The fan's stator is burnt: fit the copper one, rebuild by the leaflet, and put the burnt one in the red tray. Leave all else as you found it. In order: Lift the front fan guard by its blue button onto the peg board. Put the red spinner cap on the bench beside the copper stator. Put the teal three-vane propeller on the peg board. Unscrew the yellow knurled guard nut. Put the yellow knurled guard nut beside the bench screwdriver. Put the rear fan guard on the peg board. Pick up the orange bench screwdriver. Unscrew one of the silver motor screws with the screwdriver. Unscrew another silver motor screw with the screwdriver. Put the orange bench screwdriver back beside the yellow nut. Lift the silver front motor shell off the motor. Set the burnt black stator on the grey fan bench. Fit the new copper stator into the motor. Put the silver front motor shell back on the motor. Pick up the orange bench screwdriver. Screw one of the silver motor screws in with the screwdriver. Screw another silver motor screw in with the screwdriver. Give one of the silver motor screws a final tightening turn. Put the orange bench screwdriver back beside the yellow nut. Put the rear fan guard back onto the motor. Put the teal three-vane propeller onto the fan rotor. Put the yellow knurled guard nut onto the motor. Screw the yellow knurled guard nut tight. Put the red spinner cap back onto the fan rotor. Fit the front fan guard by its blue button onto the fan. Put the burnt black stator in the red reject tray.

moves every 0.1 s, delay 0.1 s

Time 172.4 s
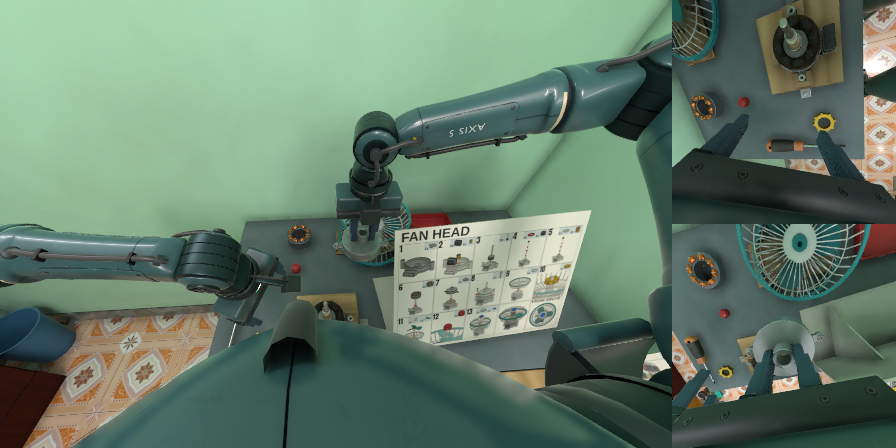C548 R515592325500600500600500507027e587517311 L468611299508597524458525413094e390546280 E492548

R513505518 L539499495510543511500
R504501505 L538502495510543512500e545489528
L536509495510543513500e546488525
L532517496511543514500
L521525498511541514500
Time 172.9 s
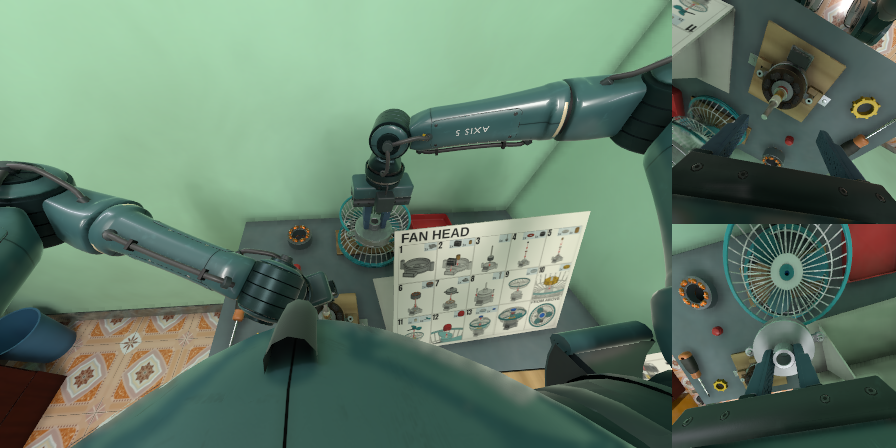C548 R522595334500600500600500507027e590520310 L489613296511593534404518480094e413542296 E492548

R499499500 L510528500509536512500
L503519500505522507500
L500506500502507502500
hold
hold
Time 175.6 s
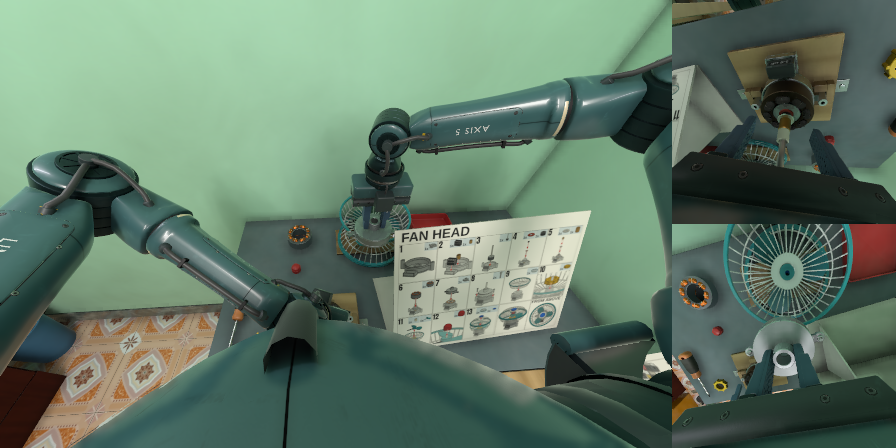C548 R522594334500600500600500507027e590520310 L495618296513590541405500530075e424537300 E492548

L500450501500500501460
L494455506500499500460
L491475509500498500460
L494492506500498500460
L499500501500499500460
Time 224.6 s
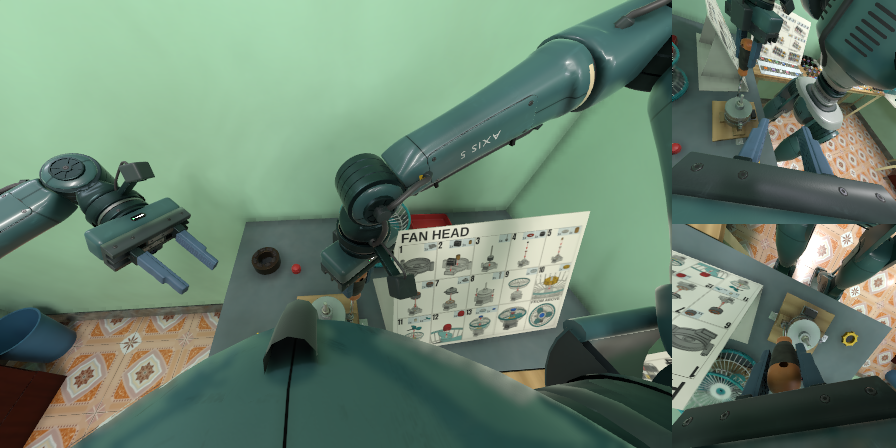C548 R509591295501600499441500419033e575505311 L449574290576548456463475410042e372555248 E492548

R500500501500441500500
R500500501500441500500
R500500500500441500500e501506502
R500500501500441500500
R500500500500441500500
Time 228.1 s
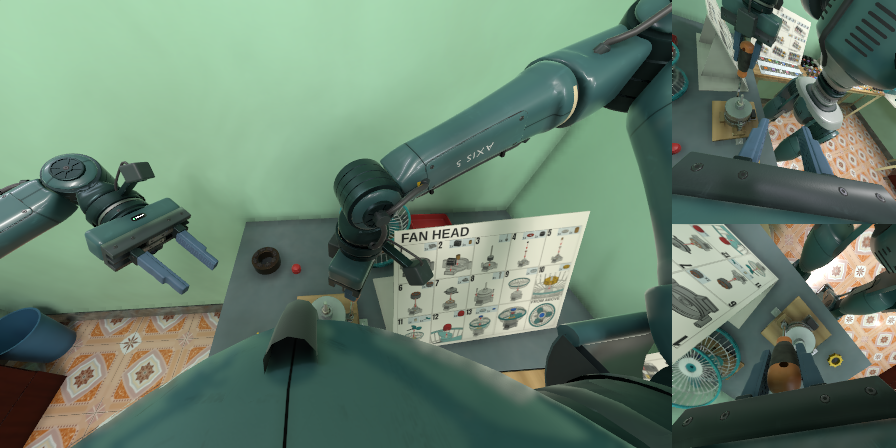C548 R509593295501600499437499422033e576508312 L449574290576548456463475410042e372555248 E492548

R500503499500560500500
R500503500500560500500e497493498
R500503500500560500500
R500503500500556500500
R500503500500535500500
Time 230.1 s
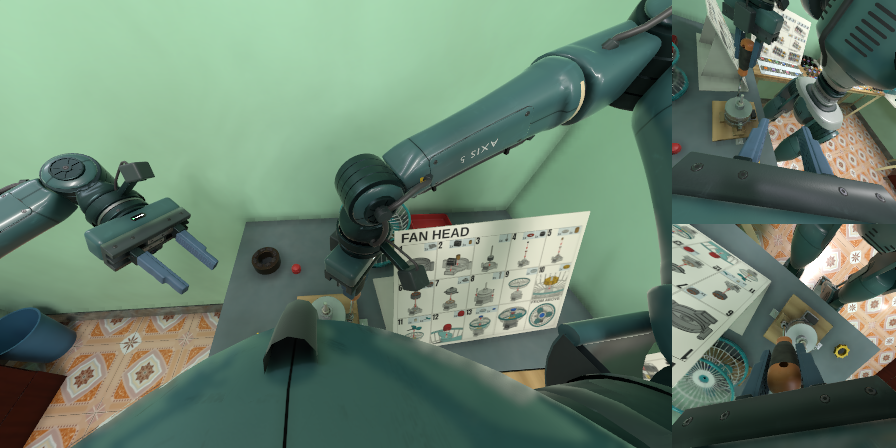C548 R509591295501600499450500413033e577508312 L449574290576548456463475410042e372555248 E492548

R500500501500441500500
R500500501500441500500e501506502
R500500500500441500500
R500500500500442500500
R499500500500441500500e501505501
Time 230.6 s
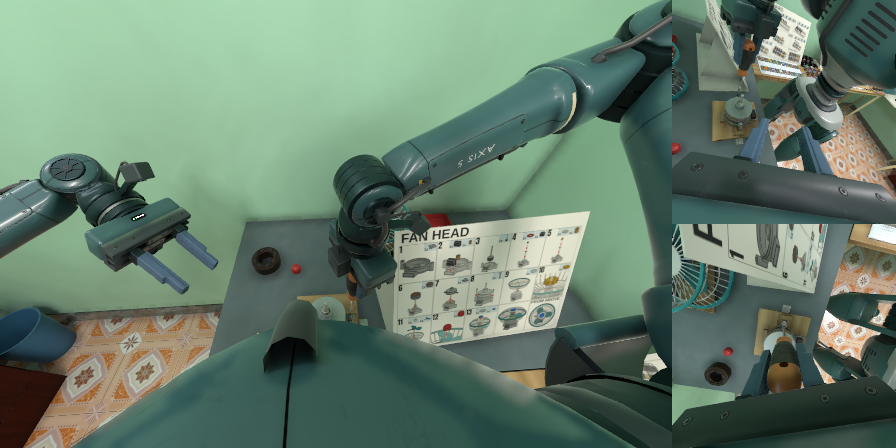C548 R509592295501600500566500425033e578513313 L449574290576548456463475410042e372555248 E492548

R499500500500441500500
R499500500501441500500
R500500500501442500500e501503500
R500500500500441499500
R499500500500441499500
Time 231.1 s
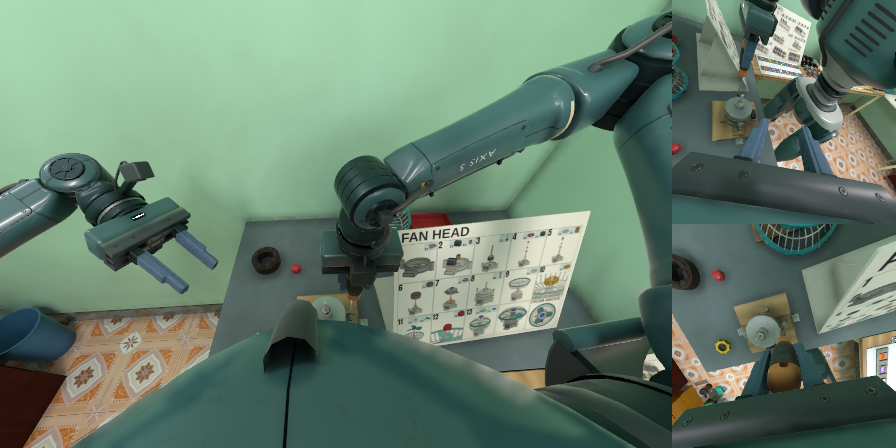C548 R509591295500600502596500527033e579515314 L449574290576548456463475410042e372555248 E492548

R499500500500441500500
R499500500500441500500e501502500
R500500500500441500500
R500500499500445500500
R500503499500466500500
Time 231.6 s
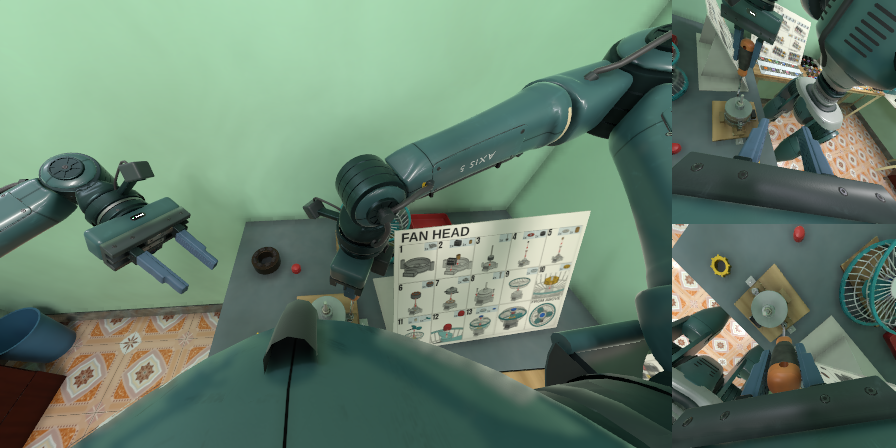C548 R509591295498600500530500595033e580517314 L449574290576548456463475410042e372555248 E492548

R500506500501492500500
R500504501501523500500
R500503501500547500500e497496500
R500502501500557500500
R501502500500560500500
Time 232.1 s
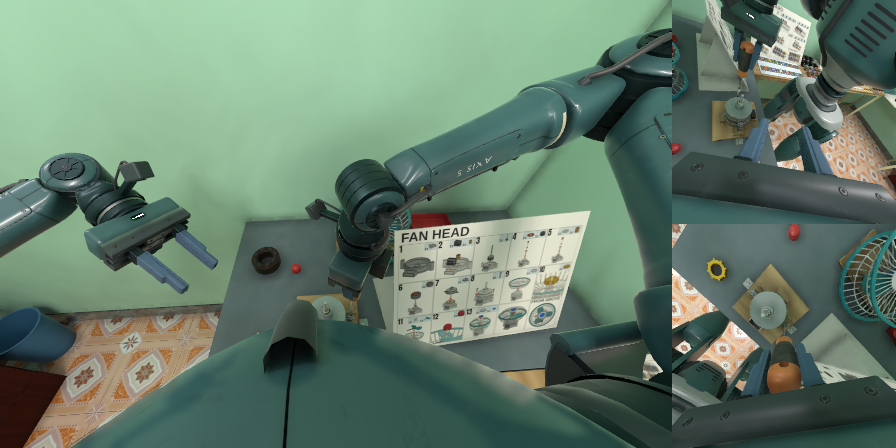C548 R509593296499600501554500584033e579518314 L449574290576548456463475410042e372555248 E492548

R501502500500559500500e497496500
R501502500500560500500
R501502500499560500500
R502502500499560501500e501498499
R502502500500560501500
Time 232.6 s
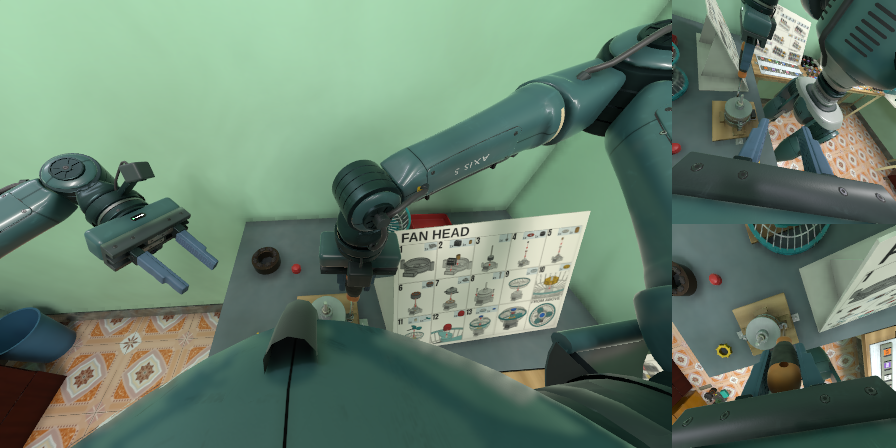C548 R509593296501600501599499487033e578516314 L449574290576548456463475410042e372555248 E492548

R501502499500559500500e499496500
R500502499499560500500
R500502499499560500500e498495499
R501502499500560500500
R501502499500559500500
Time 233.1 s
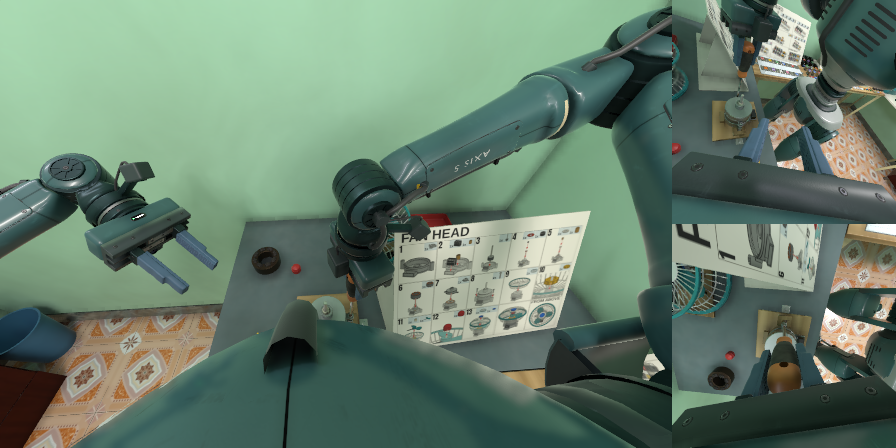C548 R509593295501600500532500405033e577514314 L449574290576548456463475410042e372555248 E492548

R500502499500560500500e499497500
R500502499500560500500
R500502500500560500500e499495499
R500502500500559500500
R500502500500560500500e499493498
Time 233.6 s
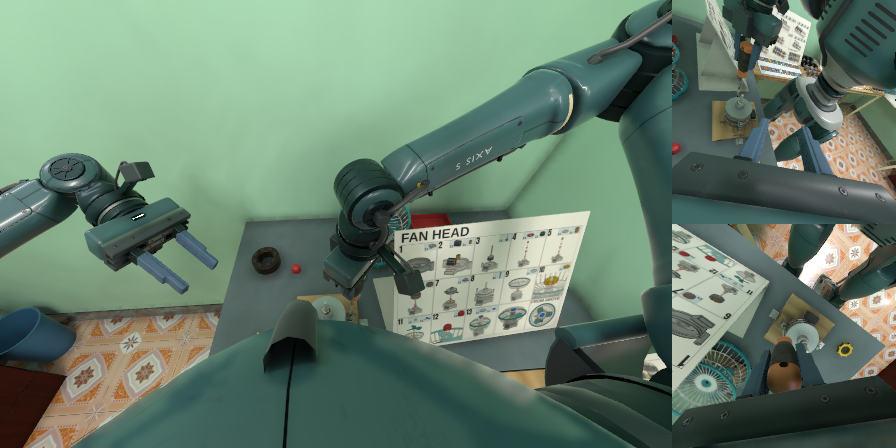C548 R509593295501600499421500438033e577511313 L449574290576548456463475410042e372555248 E492548

R500502500500560500500
R500502500500560500500e498493498
R500502500500555500500
R500502500500535500500
R500502500500513500500
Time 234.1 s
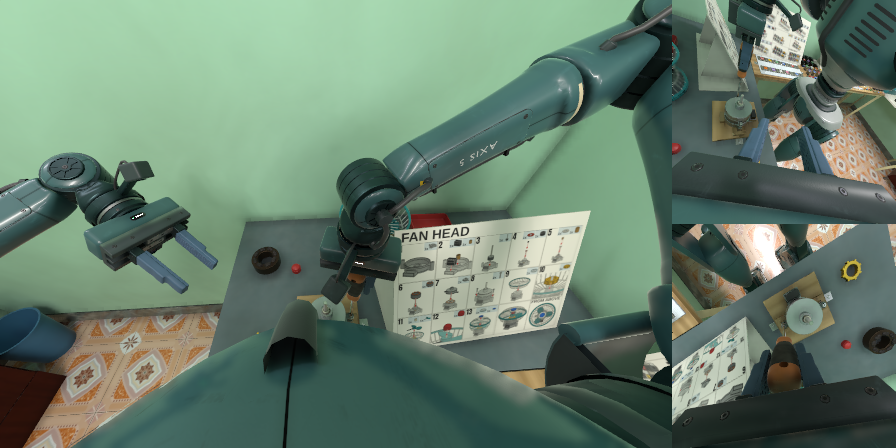C548 R509593295499600499404499527033e577508312 L449574290576548456463475410042e372555248 E492548

hold
hold
R500498500
R501495500
R501495500
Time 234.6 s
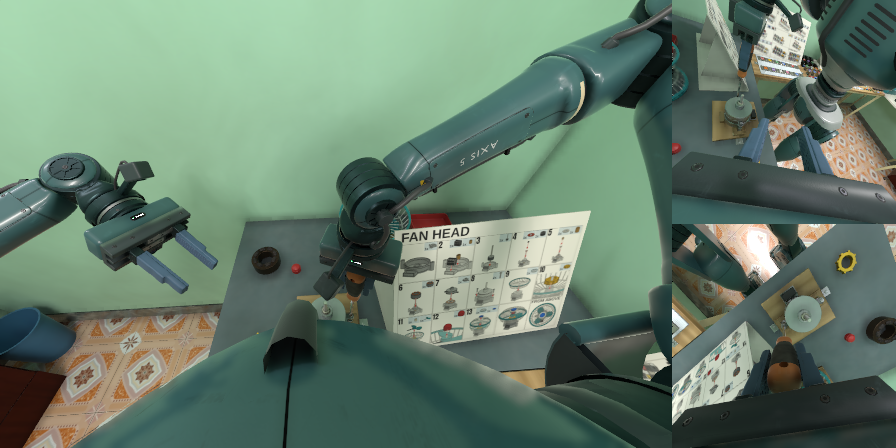C548 R509592295499600499405499532033e577507311 L449574290576548456463475410042e372555248 E492548

R500498500500496500500
R500500500500475500500
R500500500500453500500e500504502
R500500500500444500500
R500500500500442500500
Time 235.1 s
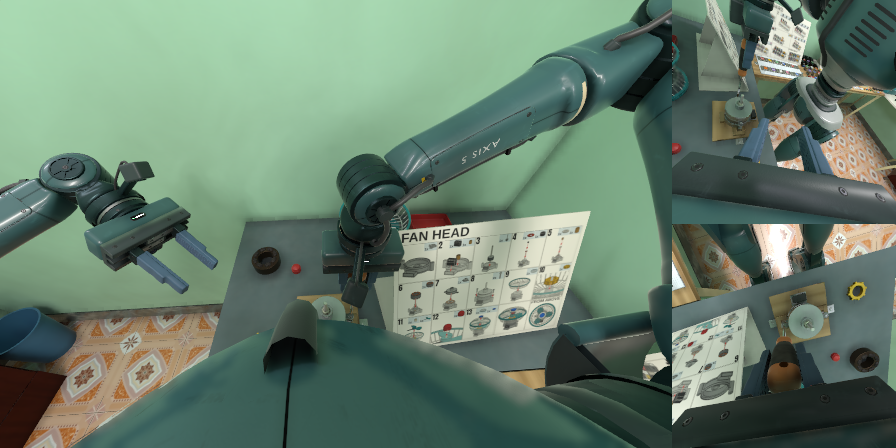C548 R509592295500600498404499473033e577509312 L449574290576548456463475410042e372555248 E492548

R501500501500441500500
R501500501500441500500e500505501
R500500500500441500500
R500500501501442500500
R500500501501441500500
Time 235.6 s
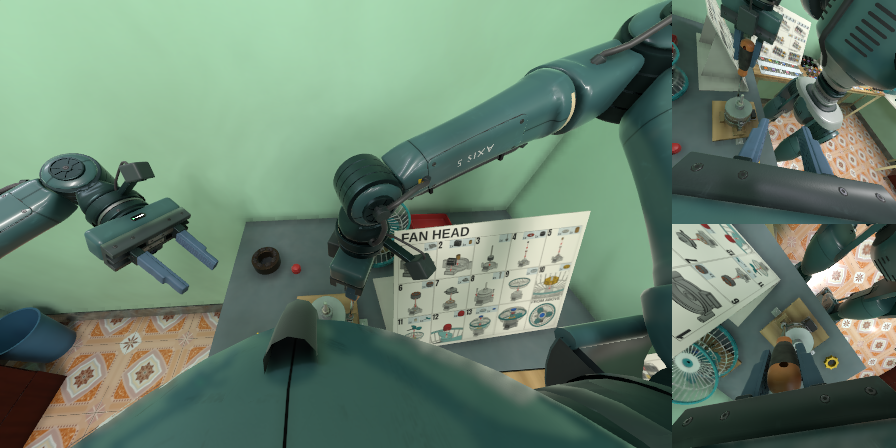C548 R509592295501600499482500402033e578513313 L449574290576548456463475410042e372555248 E492548

R500500500500441500500e500504501
R500500500500441500500
R499500501500442500500
R499500501500441499500e499502501
R500500500500441499500
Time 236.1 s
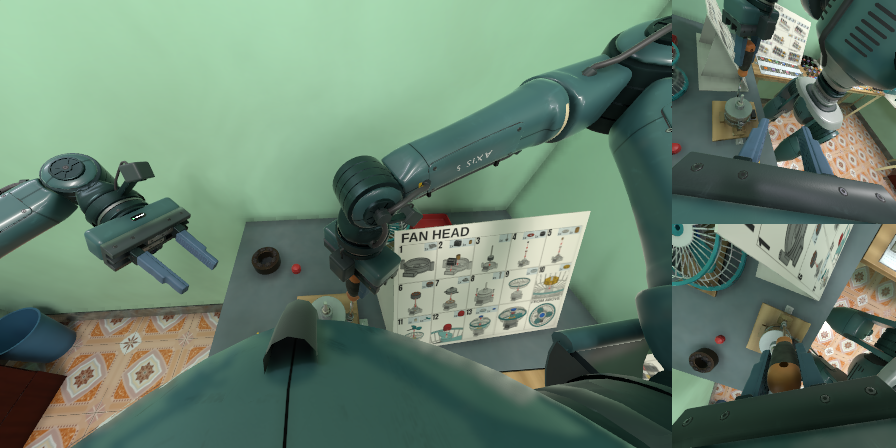C548 R509592296501600501574500433033e578515314 L449574290576548456463475410042e372555248 E492548

R499500500500441500500
R499500500500441500500
R500500500500441500500e502502500
R500500500500441500500
R499500500500441500500
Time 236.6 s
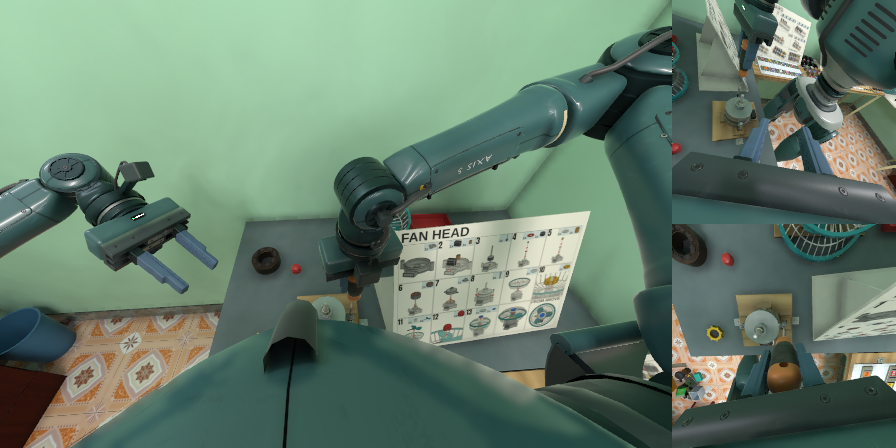C548 R509592296500600502593500537033e579518314 L449574290576548456463475410042e372555248 E492548

R499500499500441500500
R499500499500442500500e501501500
R500500499501445500500
R500503500501466500500
R500505500500492499500
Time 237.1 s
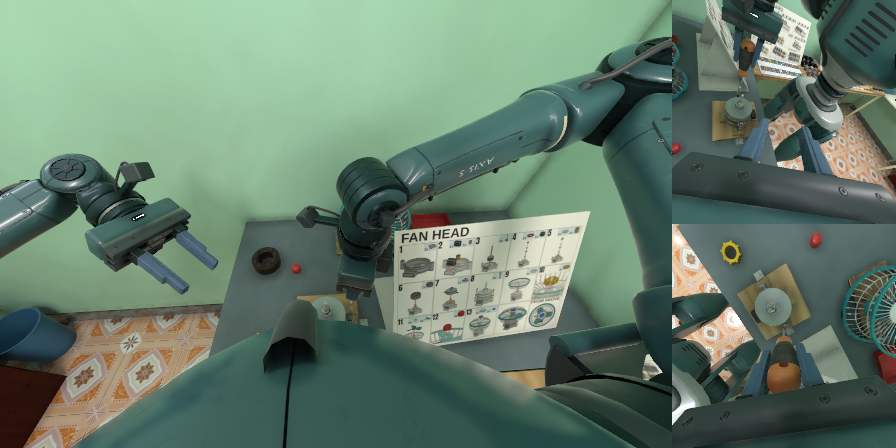C548 R509592295498600501514499599033e580519314 L449574290576548456463475410042e372555248 E492548

R500504501500523500500
R500503501500547500500
R501503501500557500500e498497500
R501502500500560500500
R501502500500560500500
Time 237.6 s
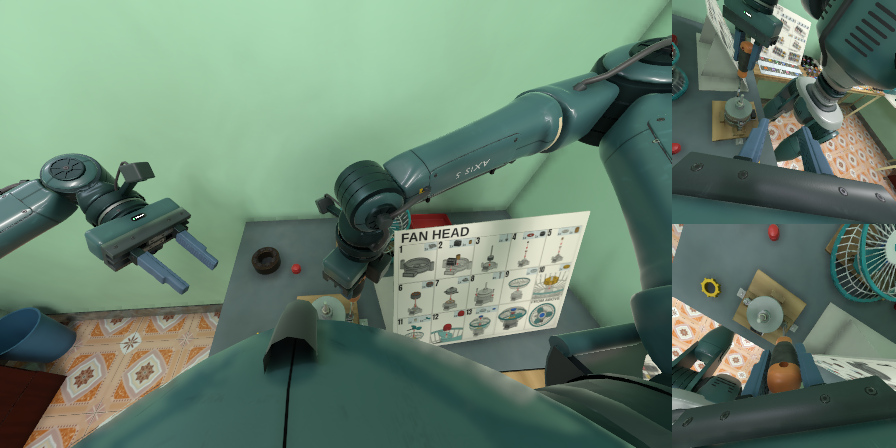C548 R509593296499600501571500570033e579519315 L449574290576548456463475410042e372555248 E492548

R501502500500560500500e496496500
R501502500500560500500
R501502500500560500500
R502502500500560500500e499497500
R502502500500560501500
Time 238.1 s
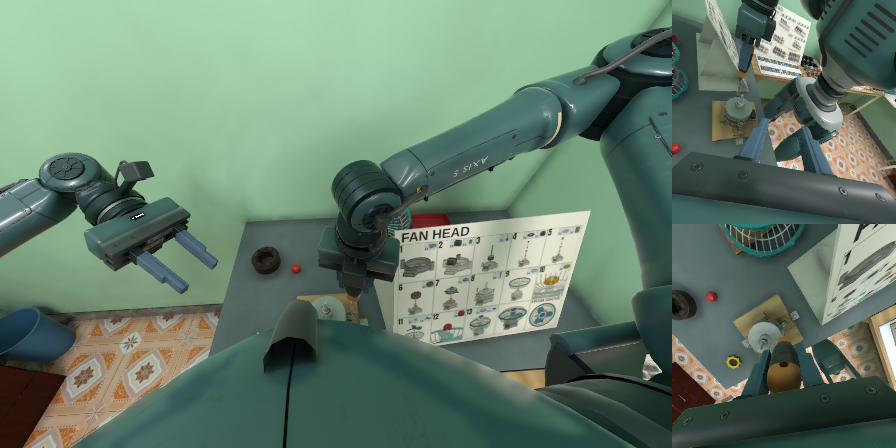C548 R509593296501600502590500456033e578517315 L449574290576548456463475410042e372555248 E492548

R501502499500560500500
R501502499500560500500e498498500
R501502499500560500500
R500502499500560500500e499497500
R500502499499559500500
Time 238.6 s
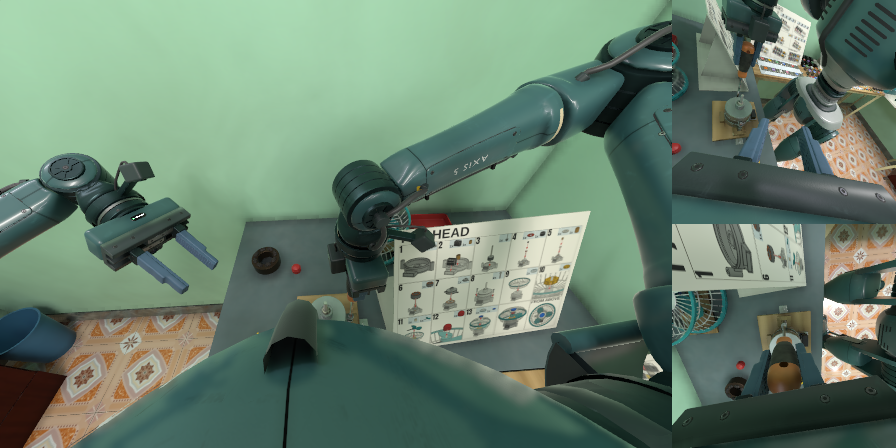C548 R509593295502600500510500400033e578517314 L449574290576548456463475410042e372555248 E492548

R500502500499560500500e500496499
R500502499500561500500
R500502499500559500500
R500502500500560500500e500496499
R500502500500560500500
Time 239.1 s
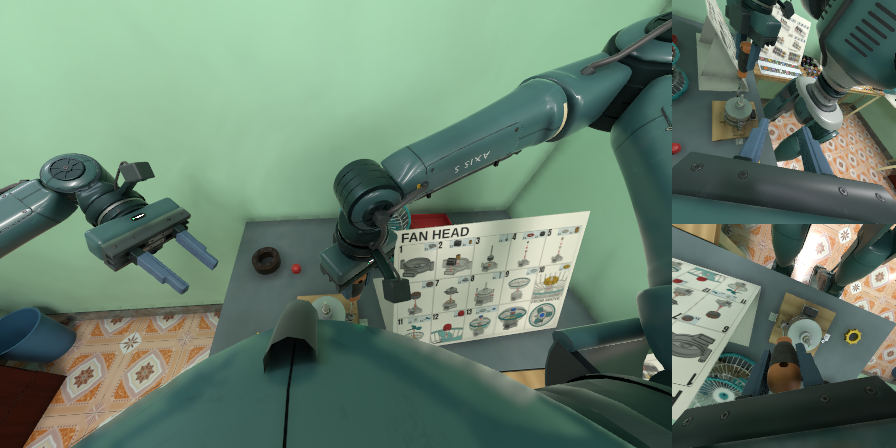C548 R509593295500600498409500457033e578514314 L449574290576548456463475410042e372555248 E492548

R500502500500560500500
R500502500500555500500e498494498
R500502500500536500500
hold
hold
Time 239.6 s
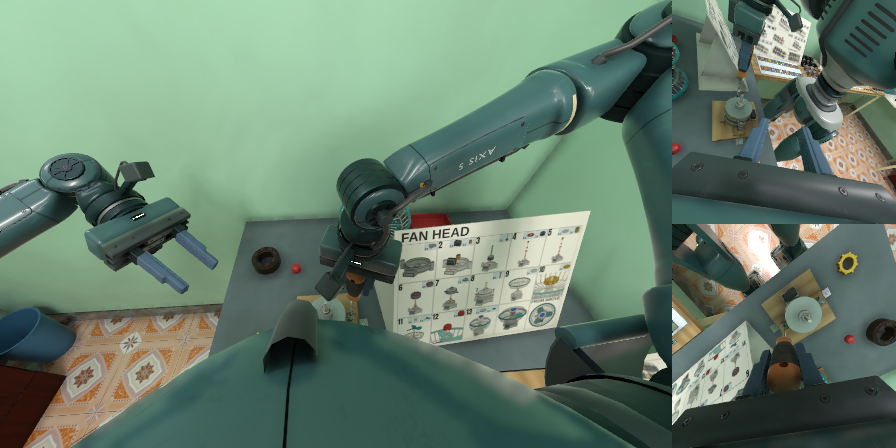C548 R509593295499600499405499531033e578512313 L449574290576548456463475410042e372555248 E492548

hold
R500499500
R500496500
R500495500
R501498500500496500500
R501500500500476500500
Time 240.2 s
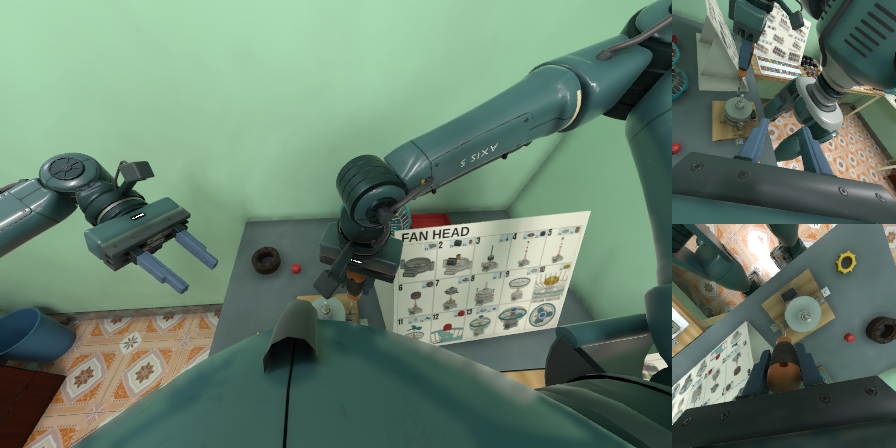C548 R509592295499600499405499531033e578511313 L449574290576548456463475410042e372555248 E492548

R500500500500453500500
R500500501500443500500
R501500501500441500500e500504501
R501500500500442500500
R500499500500441500500
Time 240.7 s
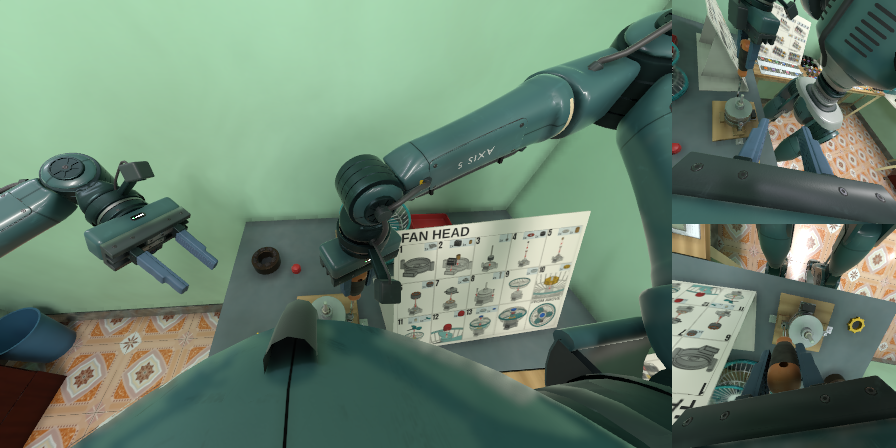C548 R509592295501600498425499434033e579514314 L449574290576548456463475410042e372555248 E492548

R500500500500441500500
R500500501500442500500e499503501
R500500501500442500500
R500500501500441500500
R500500501500442500500
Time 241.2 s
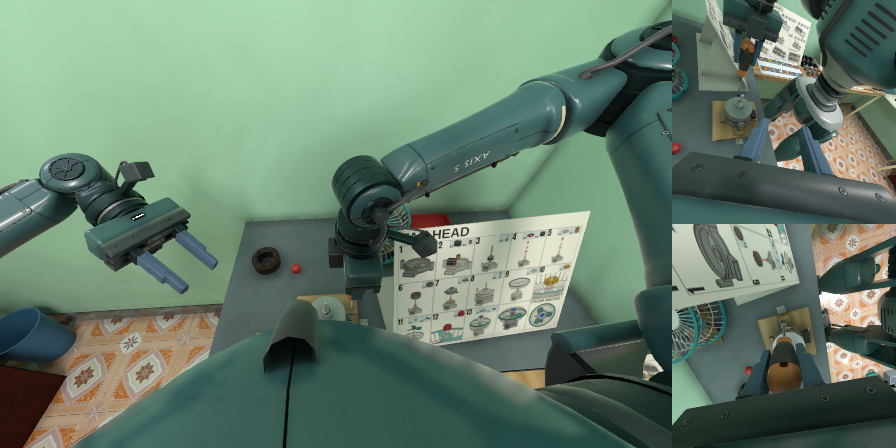C548 R509592295502600500527499404033e579517314 L449574290576548456463475410042e372555248 E492548

R500500501500441500500e499501500
R499500500501441500500
R499500500501442500500
R499500500500441500500
R499500500500441500500e503503500
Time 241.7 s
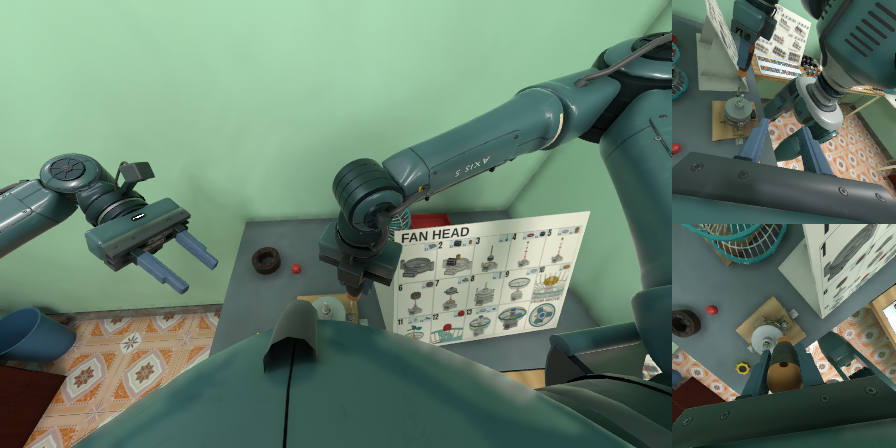C548 R509592296501600502596500471033e579519315 L449574290576548456463475410042e372555248 E492548

R499500500500441499500
R499500500500441499500
R499500500500440500500e501502499
R500500499500441500500
R500500499500441500500
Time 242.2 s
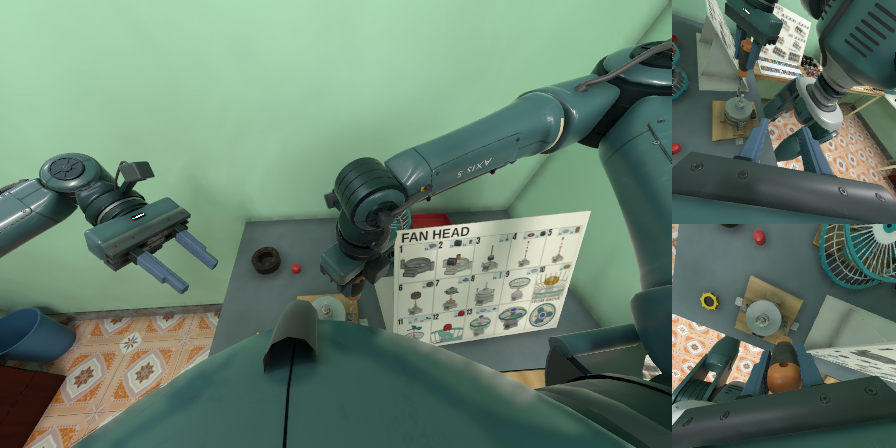C548 R509592296499600502568500574033e580520315 L449574290576548456463475410042e372555248 E492548

R499500499500445500500
R500503500501467500500e499501500
R500505500501492500500
R500504500500523500500
R500504501500547500500
